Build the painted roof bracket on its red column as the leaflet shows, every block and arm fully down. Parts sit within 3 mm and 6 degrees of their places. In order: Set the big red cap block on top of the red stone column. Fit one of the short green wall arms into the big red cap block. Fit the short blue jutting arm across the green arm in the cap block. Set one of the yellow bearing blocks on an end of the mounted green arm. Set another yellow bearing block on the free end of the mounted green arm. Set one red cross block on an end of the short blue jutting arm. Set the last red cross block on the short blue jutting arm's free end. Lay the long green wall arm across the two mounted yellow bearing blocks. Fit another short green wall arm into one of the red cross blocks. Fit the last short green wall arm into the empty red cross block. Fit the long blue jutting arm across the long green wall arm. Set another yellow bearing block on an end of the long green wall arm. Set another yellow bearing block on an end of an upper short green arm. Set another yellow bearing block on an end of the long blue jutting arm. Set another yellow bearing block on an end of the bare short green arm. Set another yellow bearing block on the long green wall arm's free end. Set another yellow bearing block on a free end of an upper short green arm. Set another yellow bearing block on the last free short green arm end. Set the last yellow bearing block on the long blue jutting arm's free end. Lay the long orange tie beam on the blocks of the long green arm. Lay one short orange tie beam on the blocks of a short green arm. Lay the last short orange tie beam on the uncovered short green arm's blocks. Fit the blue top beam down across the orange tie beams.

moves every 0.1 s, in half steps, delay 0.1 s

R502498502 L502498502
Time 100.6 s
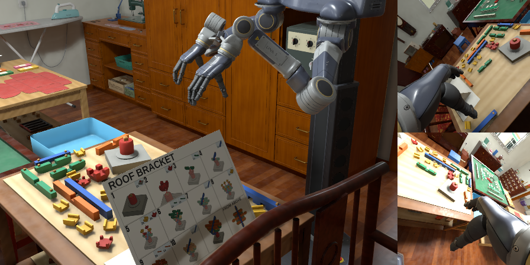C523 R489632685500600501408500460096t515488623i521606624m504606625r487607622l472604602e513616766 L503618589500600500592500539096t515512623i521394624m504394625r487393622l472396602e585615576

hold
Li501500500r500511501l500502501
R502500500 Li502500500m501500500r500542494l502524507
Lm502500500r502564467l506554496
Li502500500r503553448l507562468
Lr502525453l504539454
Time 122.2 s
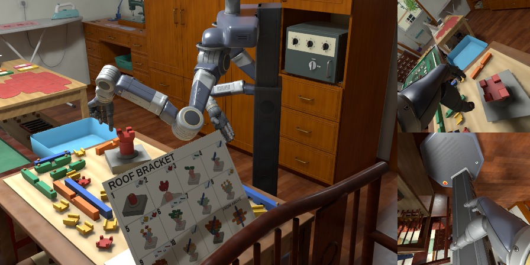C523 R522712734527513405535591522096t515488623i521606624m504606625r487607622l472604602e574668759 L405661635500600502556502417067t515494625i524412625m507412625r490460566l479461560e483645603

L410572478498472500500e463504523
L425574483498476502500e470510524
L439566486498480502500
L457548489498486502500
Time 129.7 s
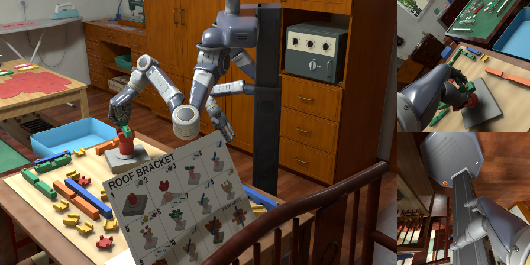C523 R522712734527513405535591522096t515488623i521606624m504606625r487607622l472604602e574668759 L422663650499600497593502537015t515468624i524439625m506438625r490458556l478458551e486645601

L502506500
L502502500
hold
hold
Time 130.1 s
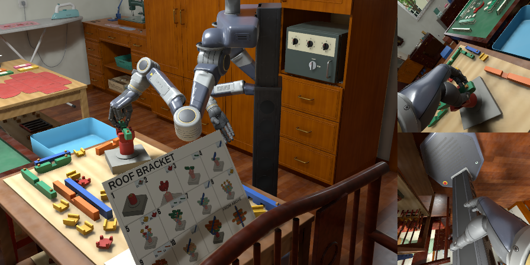C523 R522712734527513405535591522096t515488623i521606624m504606625r487607622l472604602e574668759 L422664650499600497593502537015t515468624i524439625m506438625r490458556l478458551e486645601

L502500502t501488496i499507498m500506497
Lt501500500i500501500m500501500
Lt500501500i500498500m500498500
Lt500502500i500497500m500497500
Lt500503500i500496500m500496500
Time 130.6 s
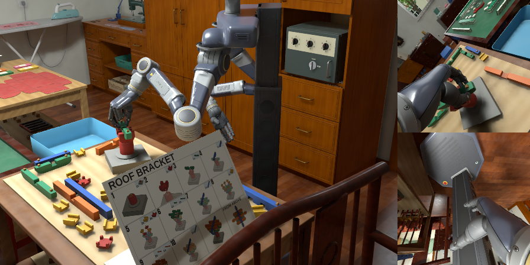C523 R522712734527513405535591522096t515488623i521606624m504606625r487607622l472604602e574668759 L422664650499600497593502537018t515470624i524438626m506437626r490458556l478458551e486646601

Lt500505500i500495500m500495500r500501502l500501501
Lr500501506l501503503
Lr500500505l500501504
Lr500501503l501501503
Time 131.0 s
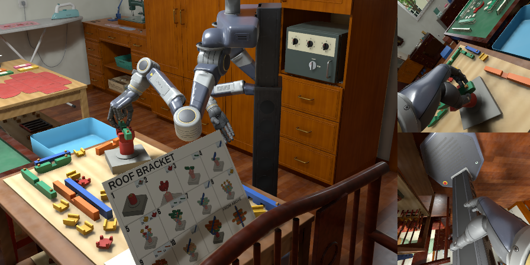C523 R522712734527513405535591522096t515488623i521606624m504606625r487607622l472604602e574668759 L422664650499600497593502537028t515475624i524432625m506432626r490459559l478460553e486646601

Lr500500502l501501505
L502494500r500500502
L502488500r500500502l500500504
L498476500r500500502l500500502
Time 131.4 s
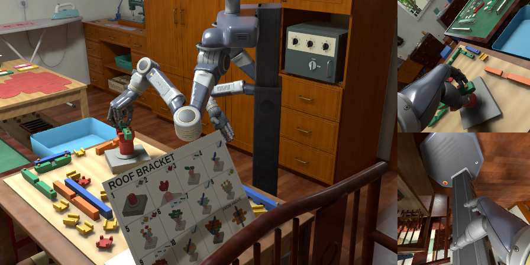C523 R522712734527513405535591522096t515488623i521606624m504606625r487607622l472604602e574668759 L422663650499600497593502537029t515475624i524432625m506431626r490459563l479461558e486645601

L490462501498504500500r500500502
L476452498496512500500r500500502e471460492
L462450495494520498500
L443454492494528496500
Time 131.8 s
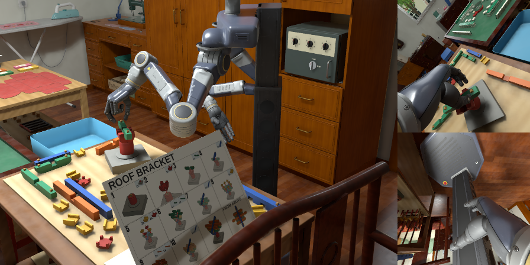C523 R522712734527513405535591522096t515488623i521606624m504606625r487607622l472604602e574668759 L418655649499600495595502531029t515475624i524432625m506431626r490459565l478461559e480638600

L425466489492534499500
L409482486490542499500
L393496483486552499500e472474506
L378514480484558501500e471478510
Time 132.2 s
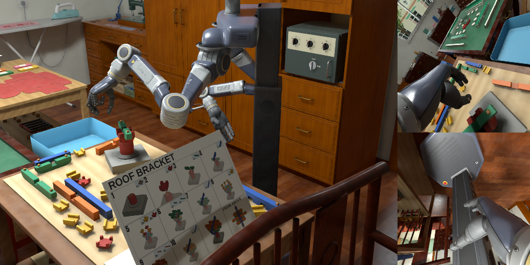C523 R522712734527513405535591522096t515488623i521606624m504606625r487607622l472604602e574668759 L400649646500599488600501502029t515475624i524432625m506431626r490459565l478461559e473631601

L370532477484562505500e463490521
L372552477484562507500e460502529
L376568478487560509500e455510539
L388580480487554509500
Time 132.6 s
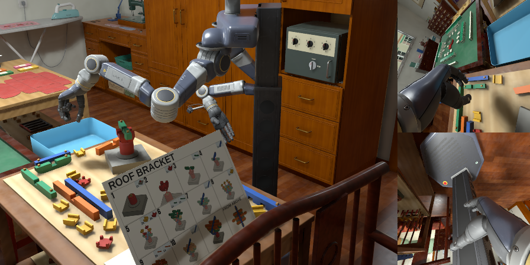C523 R522712734527513405535591522096t515488623i521606624m504606625r487607622l472604602e574668759 L371658641490597479591500458029t515475624i524432625m506431626r490459565l478461559e464629607

L405588482489546509500
L423584485491538509500
L439572488493532509500
L457554491494524506500
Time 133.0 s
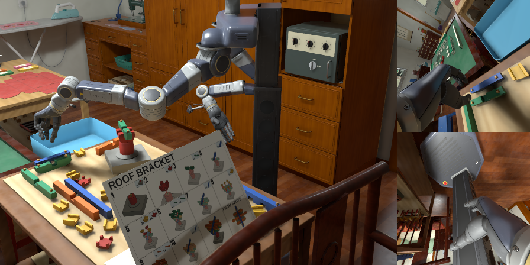C523 R522712734527513405535591522096t515488623i521606624m504606625r487607622l472604602e574667759 L350675637479595477572499431029t515475624i524432625m506431626r490459565l478461559e453632620

L474536496496514504500
L488520499498506504500
L498508500
hold
